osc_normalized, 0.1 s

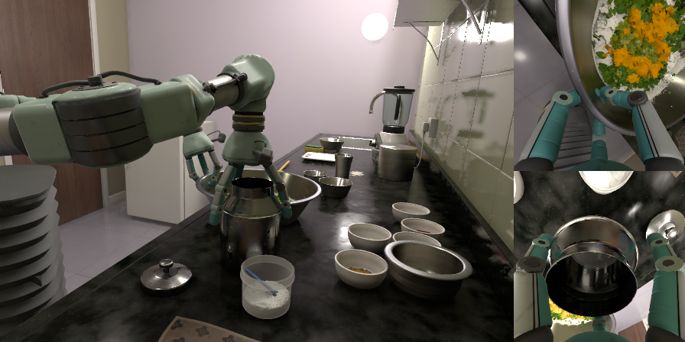R 582 -307 116, -1 -3 -100, -82 58 -1, 142, tips 0 -79 148, 71 41 147, -71 40 147. L 616 31 70, 26 -26 -93, 66 -66 36, 0, tips 0 9 145, 6 -4 142, -5 -4 142. Camera 329 -873 341, 42 87 -24, 90 -43 4

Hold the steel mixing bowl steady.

[0.002, -0.013, -0.009, -0.032, 0.006, 0.013, -1.00, 0.000, -0.008, 0.004, 0.000, 0.000, 0.000, 0.000, 0.000, 0.000, 0.000, 0.000, 0.000, 0.000, 0.000, 0.000, 0.62, 0.000, 0.000, 0.000, 0.000, 0.000, 0.000, 0.000, 0.000, 0.000]
